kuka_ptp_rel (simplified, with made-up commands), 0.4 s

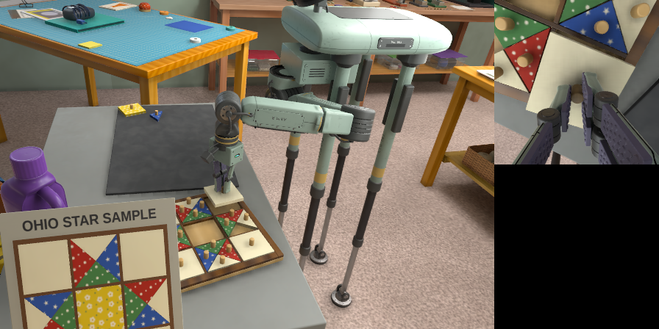R joints -109 101 77 117 75 96 -44, 505 315 85, 0 0 -100, 56 -83 0, 10. Torso joints 570. Base. Camera 716 1226 750, -24 -81 -53, -97 24 7

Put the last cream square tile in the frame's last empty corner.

PTP_REL {A1 0.04, A2 -1.04, A3 1.77, A4 0.70, A5 1.70, A6 -1.20, A7 -0.23}
GRIP(0.0)
